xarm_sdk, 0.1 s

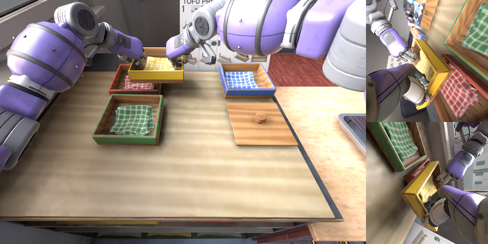R 742 4 132, 63 -17 -76, 10 99 -14, 2, tips 15 38 124, 25 56 125, 8 56 124, -10 43 56. L 740 180 132, 63 17 -75, -12 98 13, 2, tips 15 -39 124, 24 -56 125, 4 -56 125, -10 -43 56. Base. Head 0 50. Camera 196 0 436, 64 0 -77, 0 -100 0
right.set_servo_cartesian([742.2, 3.8, 132.4, -169.8, 39.8, -179.4])
right.set_gripper_position(21)
right.move_thumb(14.6, 38.3, 124.4)
right.move_index(25.3, 55.7, 125.3)
right.move_middle(7.7, 55.7, 124.5)
right.move_ring(-9.9, 43.5, 56.1)
left.set_servo_cartesian([740.2, 180.1, 132.0, 170.4, 40.1, -179.3])
left.set_gripper_position(20)
left.move_thumb(14.9, -38.9, 124.0)
left.move_index(23.9, -56.0, 125.0)
left.move_middle(3.7, -56.2, 124.5)
left.move_ring(-9.8, -42.5, 55.8)
base.move(0.0, 0.0, 0.0)
head.move(0.1, 50.0)

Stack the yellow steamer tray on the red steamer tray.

right.set_servo_cartesian([742.6, 29.6, 131.9, -169.6, 39.8, -179.3])
right.set_gripper_position(0)
right.move_thumb(16.5, 72.3, 107.1)
right.move_index(21.6, 43.0, 120.2)
right.move_middle(5.3, 39.6, 115.5)
right.move_ring(-9.9, 43.6, 56.1)
left.set_servo_cartesian([741.3, 206.0, 132.7, 170.3, 40.1, -179.1])
left.set_gripper_position(0)
left.move_thumb(20.0, -71.1, 107.5)
left.move_index(20.5, -40.3, 118.3)
left.move_middle(4.7, -42.9, 118.1)
left.move_ring(-9.8, -42.2, 56.2)
head.move(0.0, 50.0)
